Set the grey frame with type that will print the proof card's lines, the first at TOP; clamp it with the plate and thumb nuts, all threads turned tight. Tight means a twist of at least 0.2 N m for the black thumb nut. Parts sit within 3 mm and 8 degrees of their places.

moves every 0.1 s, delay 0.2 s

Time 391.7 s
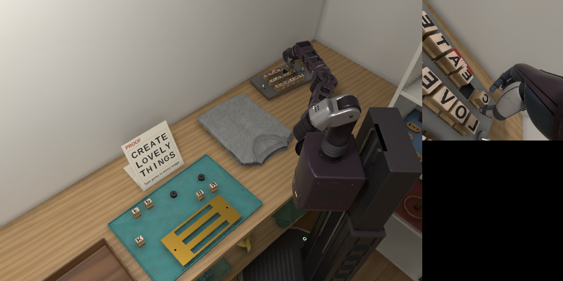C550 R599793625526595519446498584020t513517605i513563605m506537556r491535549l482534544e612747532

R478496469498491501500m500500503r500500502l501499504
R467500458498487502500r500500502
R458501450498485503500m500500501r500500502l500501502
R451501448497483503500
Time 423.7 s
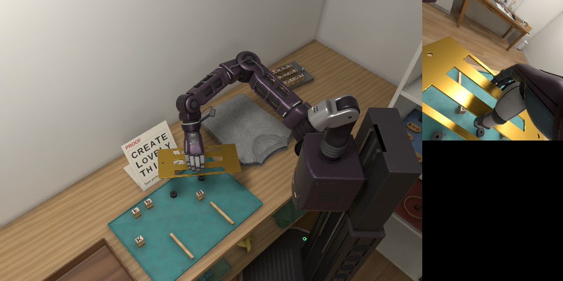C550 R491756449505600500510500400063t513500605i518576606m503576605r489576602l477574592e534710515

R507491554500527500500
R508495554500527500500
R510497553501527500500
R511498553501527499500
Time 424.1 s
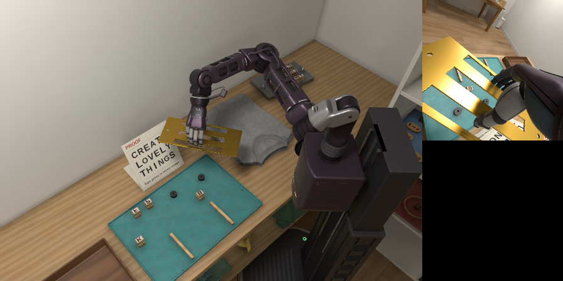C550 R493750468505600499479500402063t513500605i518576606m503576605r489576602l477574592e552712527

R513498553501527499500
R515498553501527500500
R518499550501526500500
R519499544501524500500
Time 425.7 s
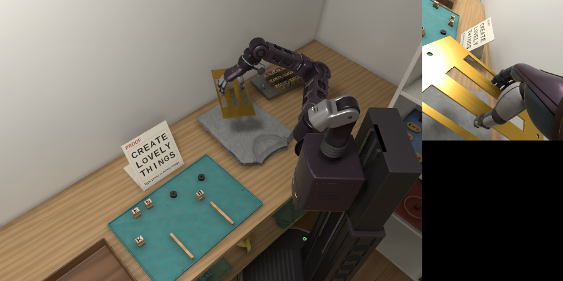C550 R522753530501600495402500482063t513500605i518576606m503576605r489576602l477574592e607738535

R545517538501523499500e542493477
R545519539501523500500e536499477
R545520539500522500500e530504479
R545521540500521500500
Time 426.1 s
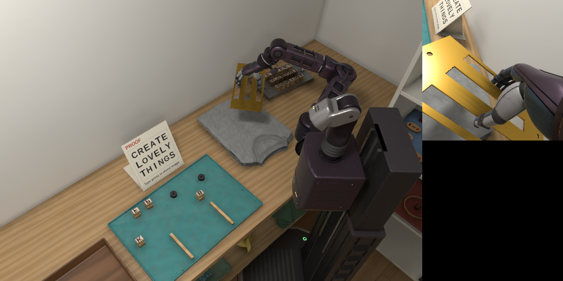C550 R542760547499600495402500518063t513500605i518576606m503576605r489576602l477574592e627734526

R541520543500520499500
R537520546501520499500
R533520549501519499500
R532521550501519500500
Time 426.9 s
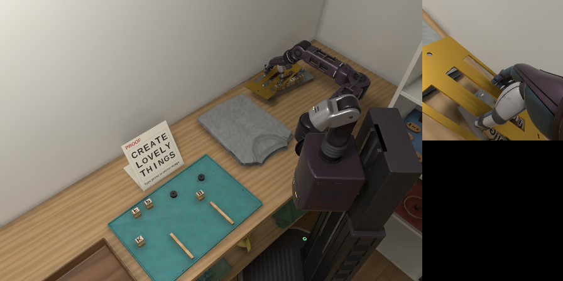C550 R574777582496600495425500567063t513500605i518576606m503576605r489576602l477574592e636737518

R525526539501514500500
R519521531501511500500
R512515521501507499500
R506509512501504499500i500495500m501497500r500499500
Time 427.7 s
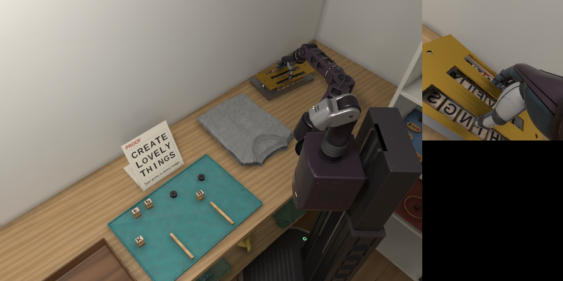C550 R590793606496600497447501585064t512500604i517576606m504576605r490576603l477574592e626744525

hold
hold
hold
R497498498
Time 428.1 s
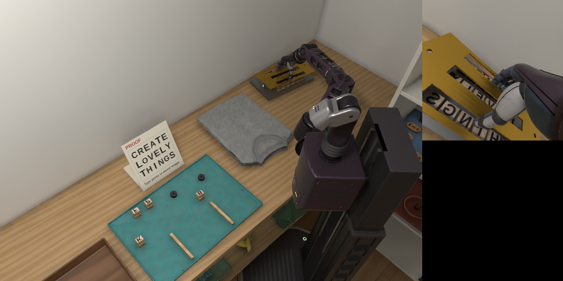C550 R590792606495600497448500585064t512500604i517576605m504577605r490576603l477574592e626744525

R496498498
hold
hold
R499498499
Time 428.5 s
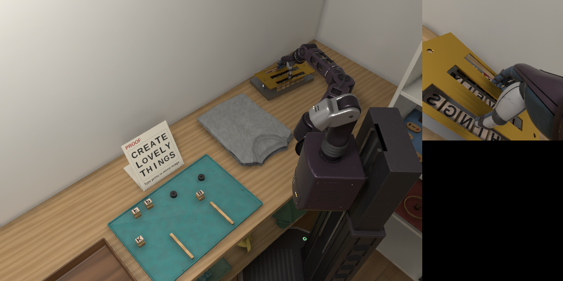C550 R589792606495600497448500585064t512500604i517576605m504577605r490576603l477574592e626744525

Rt501511501m499496500
hold
R499499499500500499500
R498500499
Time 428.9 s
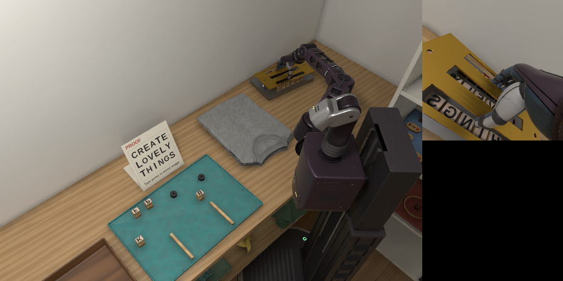C550 R589792606496600497448500585064t512500604i517576605m504577605r490576603l477574592e626744525

R498502499500499499500
R498502498501499499500
R499501498
R499500498
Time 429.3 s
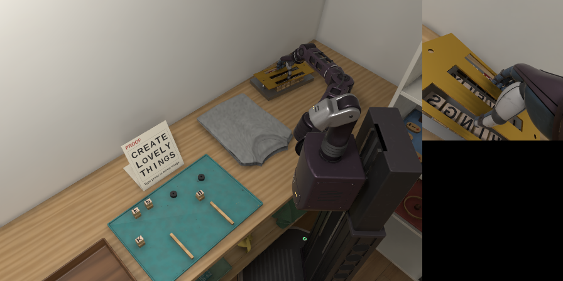C550 R589793607496600497448501585063t513500605i517576605m503576606r490576603l477574592e626744526

hold
hold
hold
R499497499500499499500t499511500i501494500
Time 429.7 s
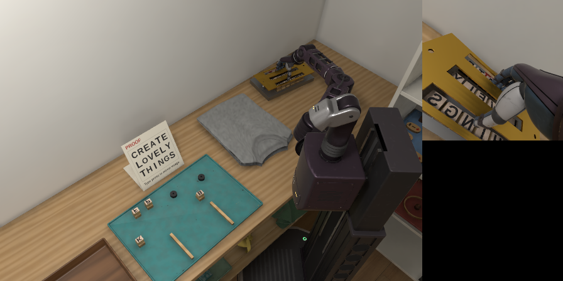C550 R589794606497600498447500585063t513500605i517576605m503576606r490576603l477574592e626745525

R499497499500498498500
R499497498
R499498498
hold
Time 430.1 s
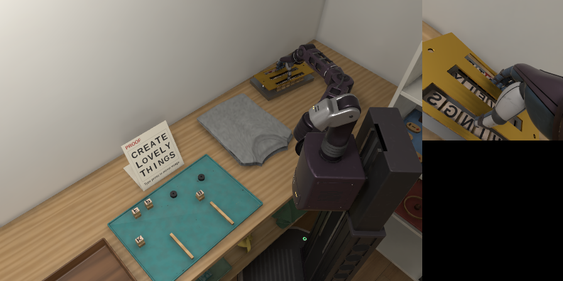C550 R589794607498600498446501584063t513500605i518576605m503576606r490576603l477574592e625744526

hold
hold
R499498499501501499500
R499498499502501498500
hold
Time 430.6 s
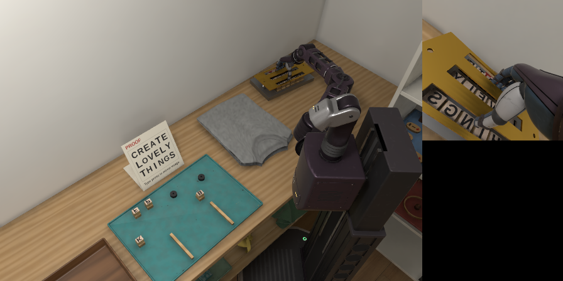C550 R589794606499600498445501584063t513500604i518576605m503576606r490576603l477574592e625744526

R499499498
hold
hold
hold
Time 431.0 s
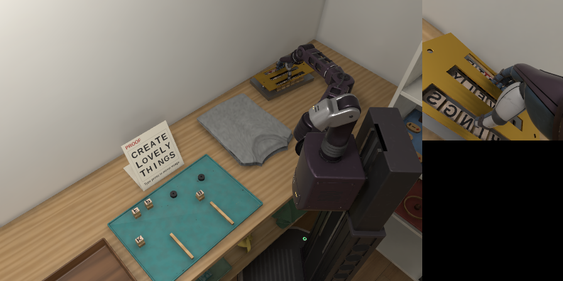C550 R589794607500600499446501584063t513500604i518576605m503576606r490576603l477574592e626744526

Rt500506501i500497501m501498500r500499500
Rt501500500i500500501m500499500r500499500
Rt500498500i500502500m500502500r500502500l500502499
Rt500496500i500504499m499505500r500505500l500504499
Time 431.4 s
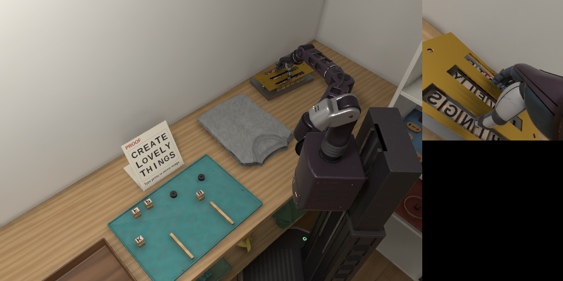C550 R589794606500600499446501584064t513500605i518577606m503577606r490576603l477574592e626744526

Rt499495500i500508499m500508500r500508500l500509496
R499500499l500509497
Ri500504500
hold
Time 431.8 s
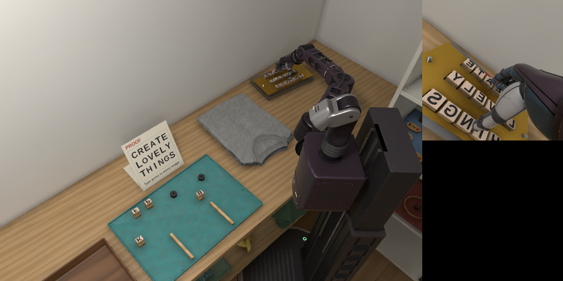C550 R589793606500600499446501584075t512495605i518583605m503582606r490582603l477580590e626744526

R499498499
R499495499
R499492499
R499490498
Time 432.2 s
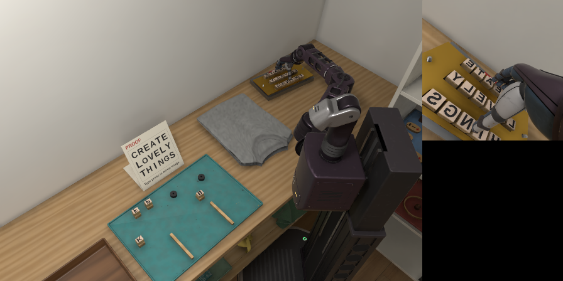C550 R589793607500600499446501584078t512494604i518585605m503584606r490584603l477584588e626744526

R499491498
hold
hold
hold
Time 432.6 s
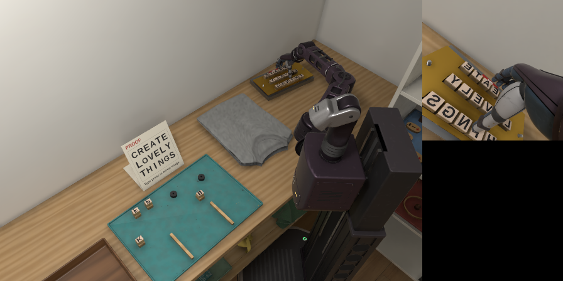C550 R589790606500600499446501584078t512494604i518585605m503584606r490584603l477584588e626742526

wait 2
Rm500499500
Rt500499500i498501500m500486498r500495500l500499501
Rt501497499i497503499m501465486r500473495l501486504
Rt501496499i496503499m502456467r501455476l504459497
Ri496503499m502469462r502458457l506450475
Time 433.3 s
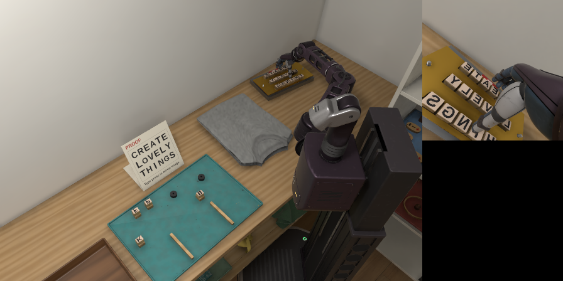C550 R589790606500600499446501584075t512493604i517586605m503576605r490581603l477584588e626742526

Rm501486471r502477462l504466458
Rl502489467
Rl499501486
Rr500500498l500500497
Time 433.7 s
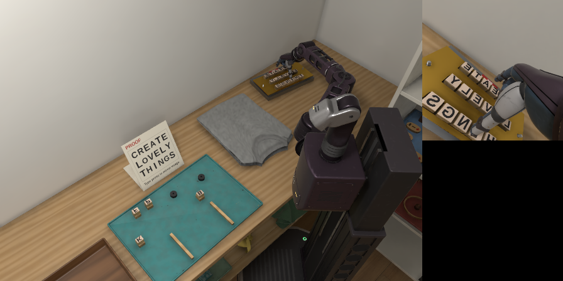C550 R589790606500600499446501584061t513490603i513589604m505537565r491534561l482531559e626742526

R497499497t499511501i500488502r500500497l500500497
R492499494500499500500r500500497
R483499489500497500500t500514501i500488501
R473499482500494500500t500511500i500490500
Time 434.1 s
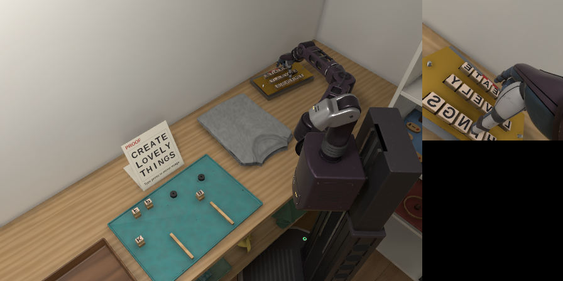C550 R589790606500600499446501584052t513495604i512582605m505536563r492534557l482532552e626742525

R461498472500491500500t500511500i500490500
R451498461500488500500t500503500i500498500m500500499
R445498453500487500500t501507499i501493499m500500498r500500498l500500498
R443499449500486500500t500499500i500500499m501500500r500500499l500501500e497499502
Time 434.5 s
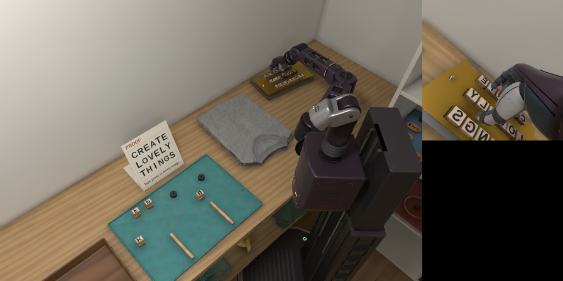C550 R577790599500600499439501579031t512509605i512569606m505536563r492534556l482532551e628741525

R444499448500486500500t500504500i500494500m500500499l500501499
R445499447499485501500t500499500i499500500m500500501r500500501l500500501
R447499446499485500500t500501500
R448499444499485500500i500501500
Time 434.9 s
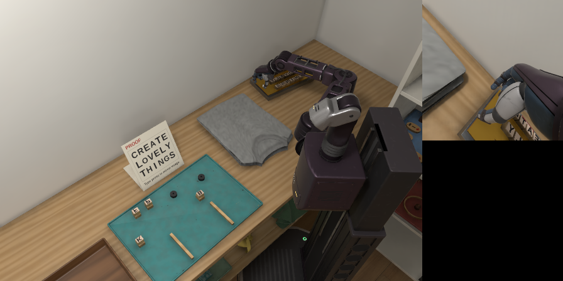C550 R556789580501600500426501567027t513512605i513566605m505536562r492534555l482533550e628740525

R450500443500485500500e478500512
R451500441500485501500e477502512
R453499441500486501500e472502513
R454499440499486500500e467501514
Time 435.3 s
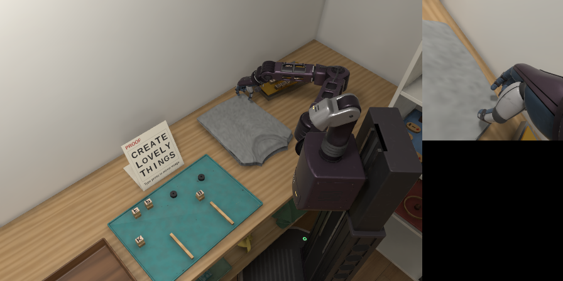C550 R536790559501600500414501551027t513512605i512566605m505536562r492534555l482533550e621738529

R456499439499486500500
R457500438500486500500
R458500437500487500500
R459500437500488500500
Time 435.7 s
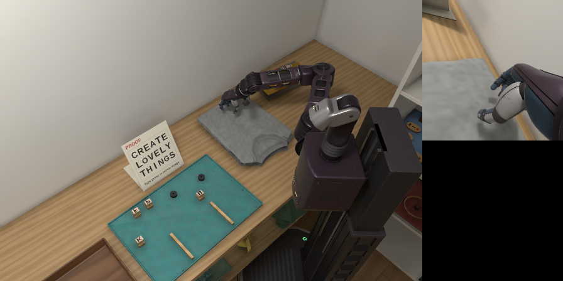C550 R518789536501600500406501534027t513512605i512566605m505536562r492534555l482533550e609739534

R459499436499488500500
R460500436499489501500
R461500436500490501500
R462499436500491501500
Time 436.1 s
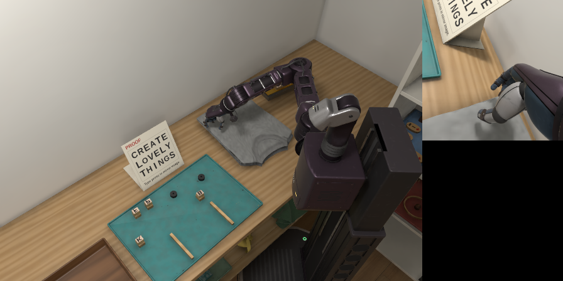C550 R502789512501600500402501518027t513512605i512566605m505536562r492534555l482533550e588736538

R462499436500493500500
R463499435500494500500
R464499435500494500500
R466500433500495501500
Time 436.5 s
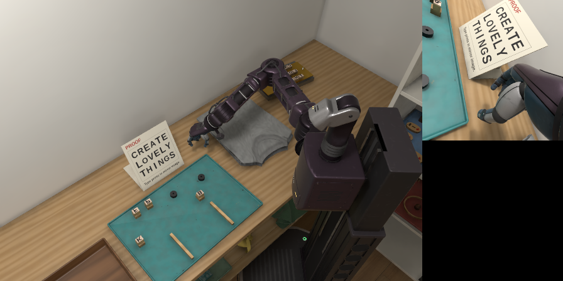C550 R487789487501600500400501507027t513512605i512566605m505536562r492534555l482533550e561734535

R468503433500496501500
R470508433
R474514440500498501500e453496453
R481520452
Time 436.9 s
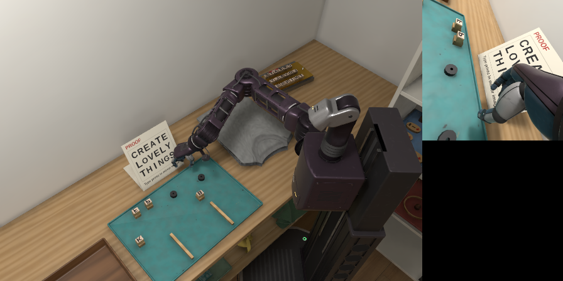C550 R473790462501600500400501501027t513512605i512566605m505536562r492534555l482533550e535735521

R487519467500499501500
R494516480
R497510490
hold
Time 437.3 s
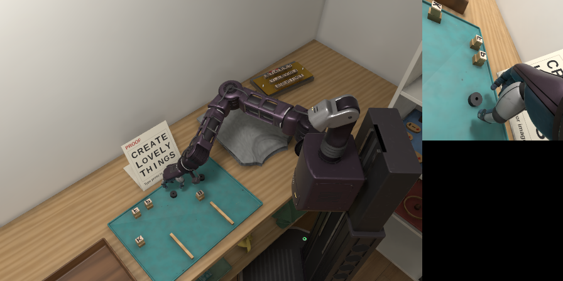C550 R466797446501600500400501499027t513512605i512566605m505536562r492534555l482533550e520736505

hold
R501499499
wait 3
R502500499
R503500500
hold
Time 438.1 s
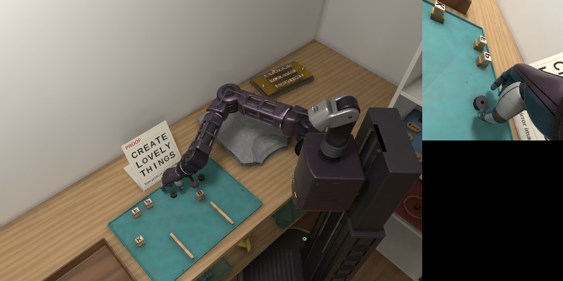C550 R465799443500600500400500499027t513512605i512566605m505536562r492534555l482533550e519738503

hold
hold
R500506499t500505500i500495500
R500511499
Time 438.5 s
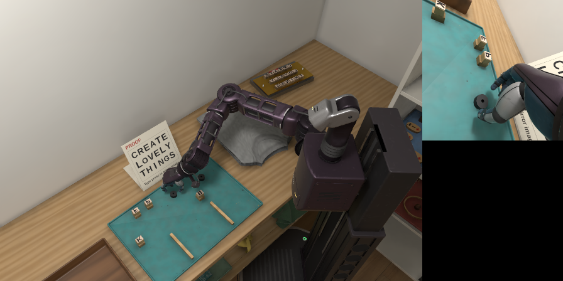C550 R466799444500600500400500499027t513512605i512566605m505536562r492534555l482533550e519738503

R500513499t500505500i500495500
R501510499t500504500i500495500
R501506499t500504500i500495500
Rt500504500i500495500
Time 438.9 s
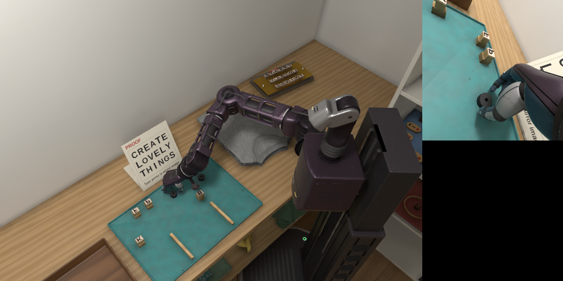C550 R465803443500600500400500499020t513517605i513562605m505536562r492534555l482533550e519740502

Rt500505500i500495500
Rt500505500i500495500
Rt500501500i500498500
R501499499t500505499i501495499m500500499r500500499l501500499
